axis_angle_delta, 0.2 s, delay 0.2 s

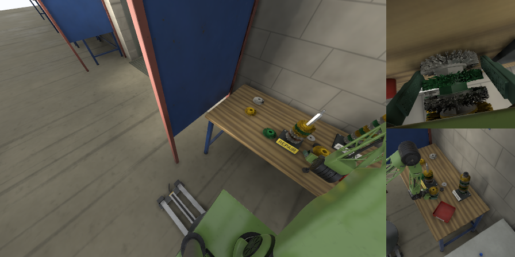R 772 -111 19, 78 -4 -63, 6 100 0, 104. Base. Camera -5 244 801, 44 40 -81, 67 -74 0

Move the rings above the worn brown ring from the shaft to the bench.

position: -3.7 0.2 4.5; rotation: -0.23 -0.97 -0.08 0.1
base: 0.0 0.0 0.0
